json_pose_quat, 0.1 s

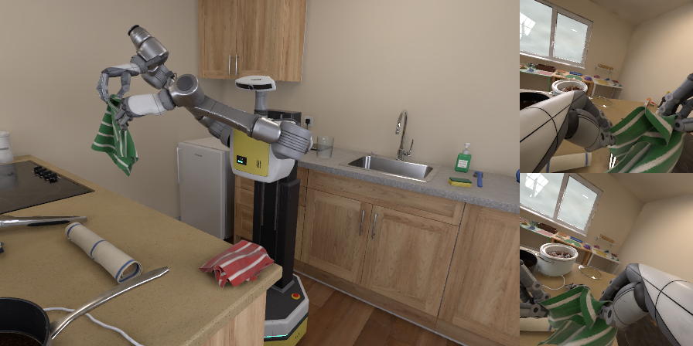R 697 -136 1323, 31 5 -95, 88 -40 26, 0, tips 18 44 132, 24 59 134, 7 60 134, -11 57 132. L 723 -31 1270, 9 -79 -60, -99 -2 -11, 0, tips 17 -42 136, 25 -54 136, 6 -52 136, -11 -52 132. Base. Camera 1231 890 1400, -77 -58 -28, -61 79 4
{"right": {"position": [0.697, -0.136, 1.323], "rotation": [0.064, 0.823, 0.546, 0.145], "gripper": 0.000, "thumb": [0.018, 0.044, 0.132], "index": [0.024, 0.059, 0.134], "middle": [0.007, 0.060, 0.134], "ring": [-0.011, 0.057, 0.132]}, "left": {"position": [0.723, -0.031, 1.270], "rotation": [0.273, 0.622, -0.644, 0.351], "gripper": 0.000, "thumb": [0.017, -0.042, 0.136], "index": [0.025, -0.054, 0.136], "middle": [0.006, -0.052, 0.136], "ring": [-0.011, -0.052, 0.132]}, "base": [0.000, 0.000, 0.000]}

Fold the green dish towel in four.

{"right": {"position": [0.697, -0.133, 1.332], "rotation": [0.058, 0.811, 0.556, 0.173], "thumb": [0.018, 0.053, 0.129], "index": [0.024, 0.055, 0.133], "middle": [0.007, 0.059, 0.133]}, "left": {"position": [0.722, -0.020, 1.297], "rotation": [0.211, 0.628, -0.667, 0.340], "gripper": 0.001, "thumb": [0.019, -0.060, 0.129], "index": [0.022, -0.043, 0.132], "middle": [0.006, -0.047, 0.133]}}
